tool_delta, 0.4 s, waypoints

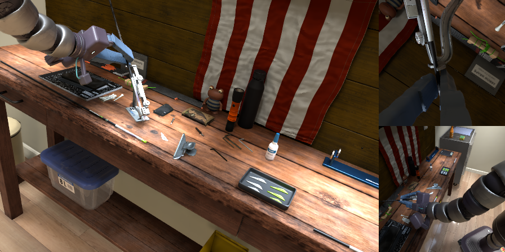R -149 323 931, 60 34 73, -69 68 26, 7. Camera 1377, 8 50 87, 99 -16 0

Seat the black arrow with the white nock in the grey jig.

R499503499500500501523
